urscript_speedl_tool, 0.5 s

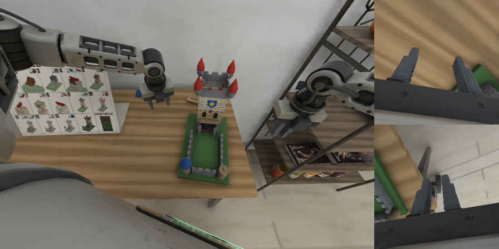R 304 389 261, 0 100 0, 99 -1 -15, 18. L -114 415 423, -8 97 21, 94 0 34, 56. Base. Head 20 53. Camera 521, 0 79 61, 100 0 0

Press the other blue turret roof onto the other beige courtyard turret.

speedl(in_tool([0.000, 0.000, 0.000, 0.00, 0.00, 0.00]), a=5) # right
rq_move(214) # right
speedl(in_tool([0.224, -0.067, 0.081, 0.14, 0.20, -0.46]), a=5) # left
rq_move(125) # left
set_base([0.000, 0.000, 0.000])
set_head([0.00, 0.00])
